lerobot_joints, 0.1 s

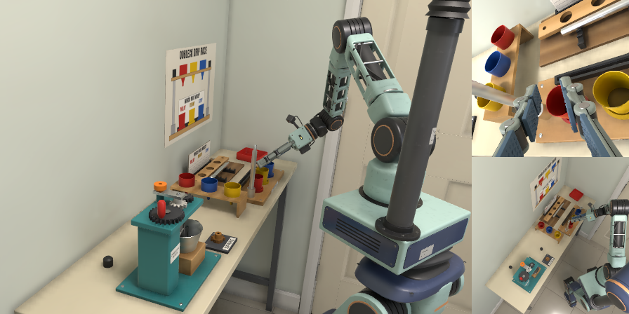R joints 19 49 -14 105 -104 -69 -122, 547 -37 109, 36 73 -58, 67 -64 -39, 28. Torso joints 366. Camera -479 879 621, 74 -57 -34, -59 -81 7
{"j1.pos": 18.7, "j2.pos": 49.1, "j3.pos": -14.3, "j4.pos": 104.6, "j5.pos": -103.6, "j6.pos": -68.9, "j7.pos": -122.5, "grip.pos": 20, "t1.pos": 365.7}

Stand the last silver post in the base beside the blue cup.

{"j1.pos": 16.8, "j2.pos": 50.4, "j3.pos": -15.3, "j4.pos": 100.9, "j5.pos": -104.0, "j6.pos": -68.1, "j7.pos": -109.8, "grip.pos": 20, "t1.pos": 365.7}
